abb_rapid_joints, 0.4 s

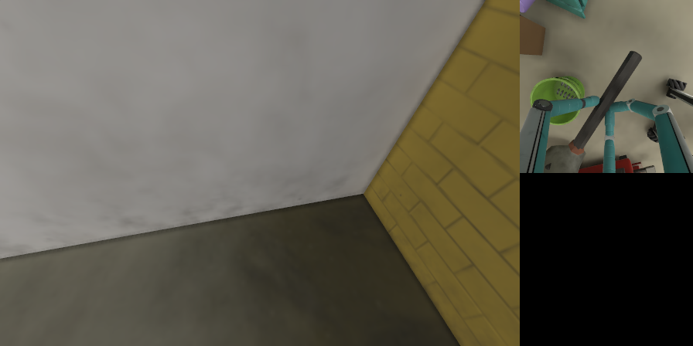R joints 64 29 -85 78 63 -73 -112, 639 -153 534, 0 1 -100, -96 26 0, 13, tips 0 -18 199, 4 9 196, -5 9 196. Torso joints 252. Base. Camera 2731 1119 1567, -61 24 -75, 36 93 1
MoveAbsJ [63.8,28.6,-85.3,77.9,62.9,-72.8,-112.5], vmax, fine, tool0;
g_MoveTo 12.8;
Set_thumb [0.0,-18.3,198.6];
Set_index [3.6,9.1,195.9];
Set_middle [-4.8,9.1,195.9];
Set_torso [252.5];
Set_base [0.0,0.0,0.0];

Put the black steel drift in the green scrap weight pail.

MoveAbsJ [63.8,28.9,-85.2,78.4,62.8,-72.9,-112.3], vmax, fine, tool0;
g_MoveTo 0.0;
Set_thumb [-2.0,4.8,190.6];
Set_index [-11.2,-7.0,187.5];
Set_middle [11.3,-6.4,187.2];
Set_base [100.4,39.1,6.0];
